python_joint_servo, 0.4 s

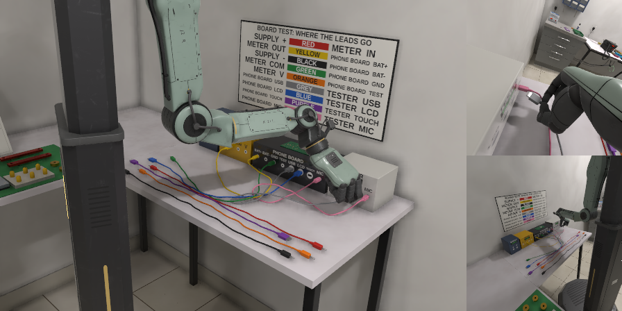R joints -6 -2 91 -36 -73 94, 549 -60 47, 25 7 -96, 23 -97 -1, 0, tips 22 44 129, 25 62 131, 9 54 76, -13 51 68. Torso joints 801. Base. Camera -195 -1003 643, 36 85 -38, 93 -38 3
arm.servo_j([-0.105, -0.030, 1.586, -0.626, -1.268, 1.634])
arm.gripper.move(0.000)
arm.move_thumb(0.022, 0.044, 0.129)
arm.move_index(0.025, 0.062, 0.131)
arm.move_middle(0.009, 0.054, 0.076)
arm.move_ring(-0.013, 0.051, 0.068)
torso.move(0.801)
base.move(0.000, 0.000, 0.000)

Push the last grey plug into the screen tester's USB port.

arm.servo_j([-0.099, -0.035, 1.571, -0.626, -1.219, 1.625])
arm.move_thumb(0.023, 0.049, 0.127)
arm.move_index(0.026, 0.058, 0.128)
arm.move_middle(0.009, 0.054, 0.077)
base.move(0.000, 0.000, 0.001)
